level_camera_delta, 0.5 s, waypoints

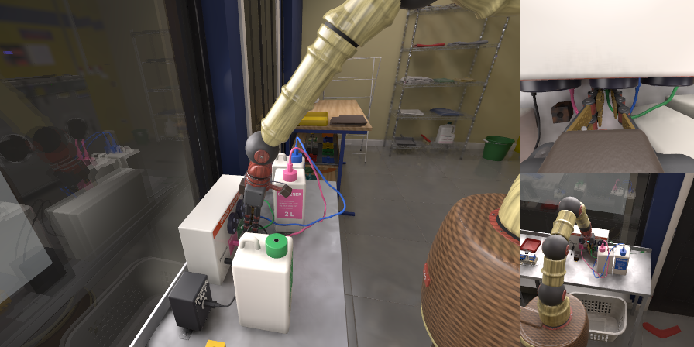R -48 472 608, -16 97 18, 21 -15 97, 14. Camera 539, -2 44 90, 100 5 0

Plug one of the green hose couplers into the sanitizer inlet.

R488497503501500506486
